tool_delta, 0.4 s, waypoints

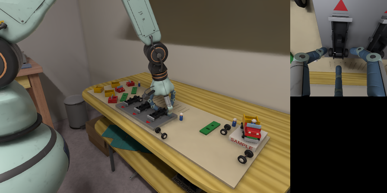R 82 337 628, 19 97 16, -25 -11 96, 64, tips 0 -42 147, 36 21 147, -32 18 146. Base. Camera 384, -1 41 91, 100 2 0

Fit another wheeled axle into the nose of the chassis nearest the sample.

R498501491500500500502t500501500i500500500m497501500 B500500500
